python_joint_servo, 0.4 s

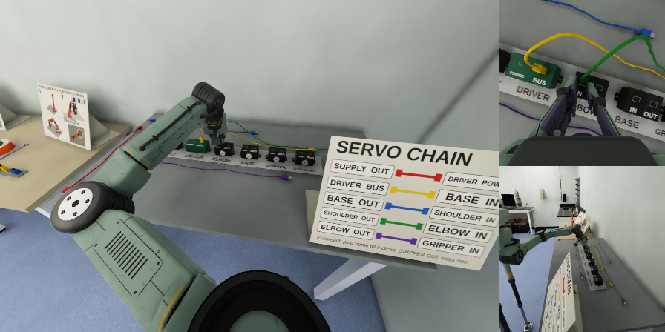R joints -70 91 74 100 -76 -85 -43, 802 207 82, 44 10 -89, 24 -97 1, 15. Torso joints 617. Base. Camera 237 10 501, 71 9 -70, 12 -99 0
arm.servo_j([-1.230, 1.591, 1.293, 1.751, -1.324, -1.491, -0.748])
arm.gripper.move(0.015)
torso.move(0.617)
base.move(0.000, 0.000, 0.000)

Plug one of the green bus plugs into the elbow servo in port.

arm.servo_j([-1.239, 1.575, 1.291, 1.744, -1.342, -1.477, -0.659])
arm.gripper.move(0.007)
